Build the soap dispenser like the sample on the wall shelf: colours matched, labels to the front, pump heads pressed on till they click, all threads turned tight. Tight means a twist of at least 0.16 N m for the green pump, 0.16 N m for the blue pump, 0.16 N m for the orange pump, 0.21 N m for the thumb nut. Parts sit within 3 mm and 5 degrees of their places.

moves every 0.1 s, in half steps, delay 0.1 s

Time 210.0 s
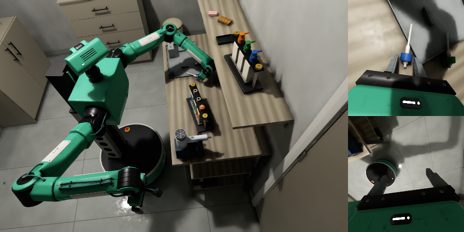C556 R447733307500600500489500401110e354689306 L517810545460583538552486584043e470731576

L497498500500500500494
hold
L498498501500500500494
hold
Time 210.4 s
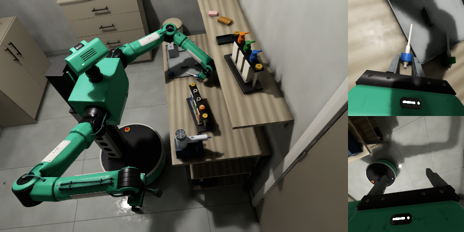C556 R447733307500600500489500401110e354689306 L517810545460583539552486584032e470731576

L498498501500500500494
hold
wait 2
L502484499
L503468493
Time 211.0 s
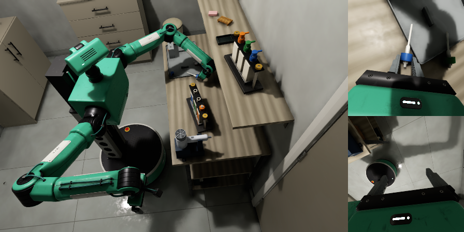C556 R447733307500600500489500401110e354689306 L517810545459583539552486584032e470731576

L494450485507494493500
L478436476516486484500
L454430469528474473500e490448507
L430432463535464463500e490430502
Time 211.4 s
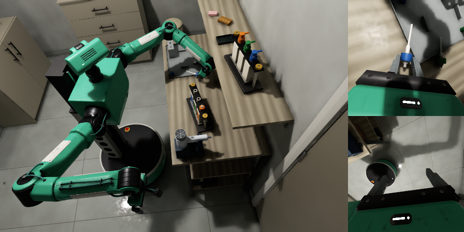C556 R447733307500600500489500401110e354689306 L516800542463583542546478586032e469726577

L424430458538462456500e492434496
L429430454536462453500e497436485
L441428451532462451500e505428465
L454424444531464449500e511422449
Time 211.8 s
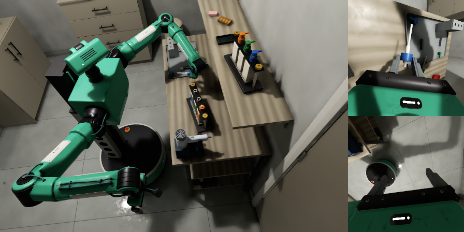C556 R447733307500600500489500401110e354689306 L501785532477580555510446583032e467711576

L468424437528466449500e513410428
L479420432524466447500e512406409
L493418427521468446500e504400394
L502416423520470445500e500410388
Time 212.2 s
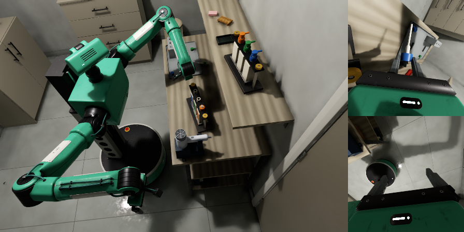C556 R447733307500600499489500401110e354689306 L494771520490575566471435570032e468691562

L508416421516470443500e485410381
L511420422515472441500e475414381
L514426419513474438500e478436384
L523440418510476437500e480456384
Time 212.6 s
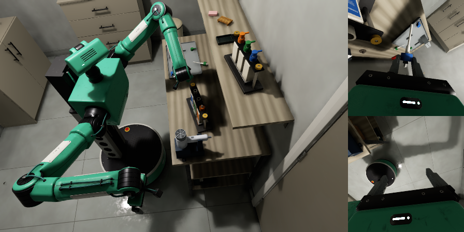C556 R447733307500600500489500401110e355689306 L495750500507565576426452548032e465671537

L536462422508480438500e474464375
L541480430506482442500e478480381
L532492451502488457500e492498418
L521498473501494473500
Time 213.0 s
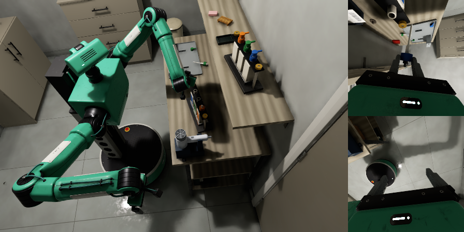C556 R447733307500600500489500401110e355689306 L502741482521553582406489531032e460663511

L509500491
hold
hold
hold
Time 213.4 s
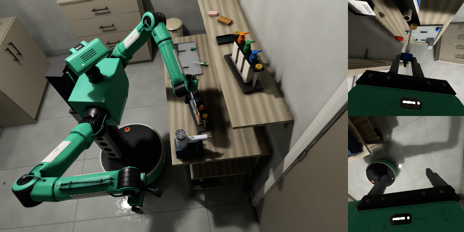C556 R447733307500600499489500401110e354689306 L505741478525550583404500529032e460663505

L498498501
hold
hold
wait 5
L516508509500500497500
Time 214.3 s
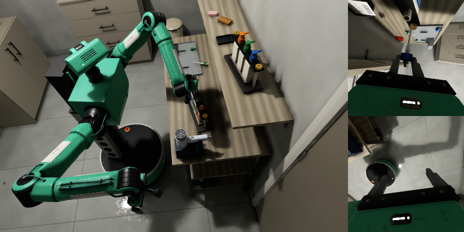C556 R447733307500600500489500401110e354689306 L505741478525550583404500529032e460663505

L532516514
L525512512
L506504505
L497498502
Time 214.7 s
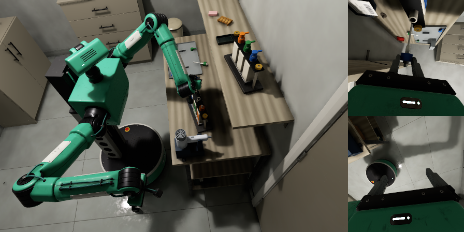C556 R448733307500600500489500401110e354689306 L510744480525550583404501529032e462666505

hold
hold
hold
hold
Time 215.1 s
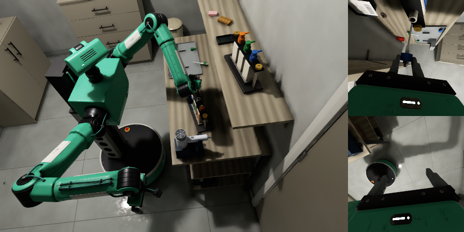C556 R447733307500600500489500401110e354689306 L510743480525550583404501529032e462665505

hold
hold
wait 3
L497522502
L497544502
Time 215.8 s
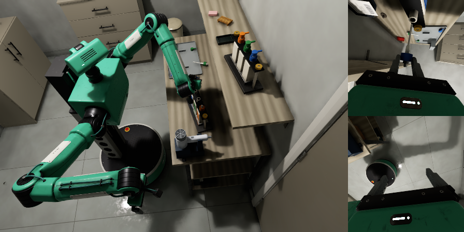C556 R447733307500600500489500401110e354689306 L510744480525550583404501529032e462665505

L500552503
L498552501
L497544502
L497534502498500501500
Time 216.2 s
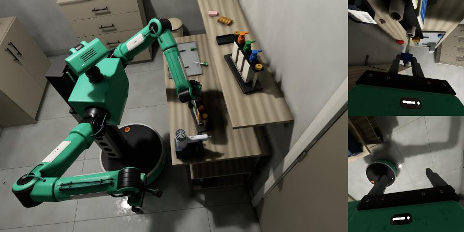C556 R447733307500600500489500401110e354689306 L510754480525550583404501529032e466671503

L497522502
L497514502
hold
hold
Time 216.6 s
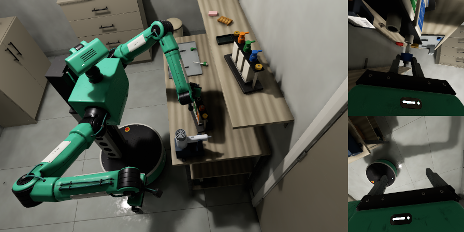C556 R447733307500600500489500401110e354689306 L509760480525550583404500529032e468674502

hold
L500498503
hold
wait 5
L498514501
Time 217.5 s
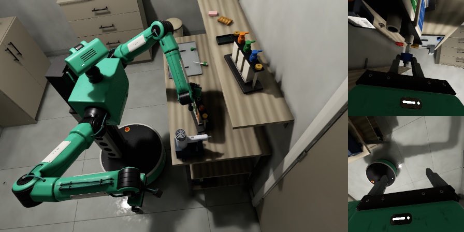C556 R447733307500600500489500401110e354689306 L509760480525550583404500529032e468674502

L498530501
L498530501
L498522501
L497518502
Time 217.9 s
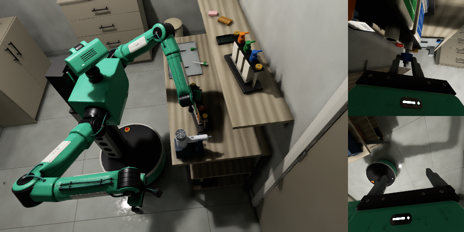C556 R447733307500600500489500401110e354689306 L509765480525550583404500529032e470677501

L497518502
hold
L498502501
hold
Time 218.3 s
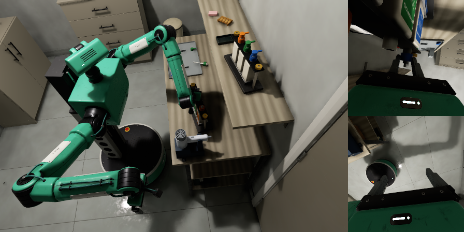C556 R447733307500600500489500401110e354689306 L509769480525550583404500529032e471679500

hold
L500502503
L500504503500500500516
L497504502
hold
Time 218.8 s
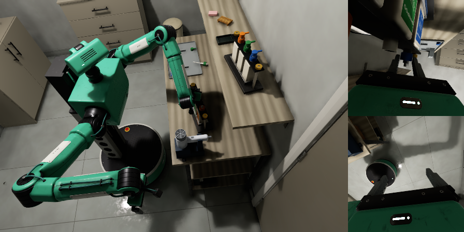C556 R447733307500600500489500401110e354689306 L509770480525550583404500529046e471680500

hold
hold
L500498503491500501500
L498500501482500505500
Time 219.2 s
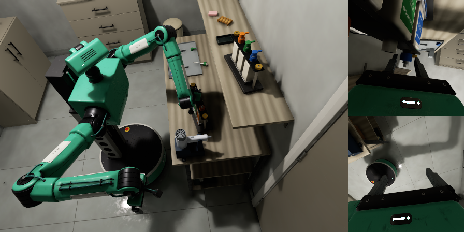C556 R447733307500600500489500401110e354689306 L509770480525550583404500529048e471680500

L497500502471500508500
L500500503462500509500
L498500501459500511500
L497502500458500513500
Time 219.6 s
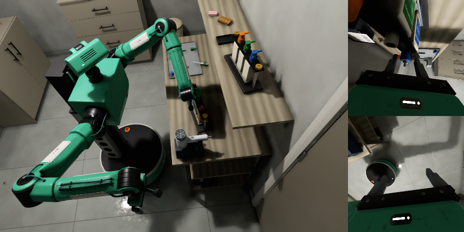C556 R447733307500600500489500401110e354689306 L509770480521570568404501529048e472678511

L497502500458500513500
L498502501458500513500e498510584
L498504501458498513500
L497504500459498514500
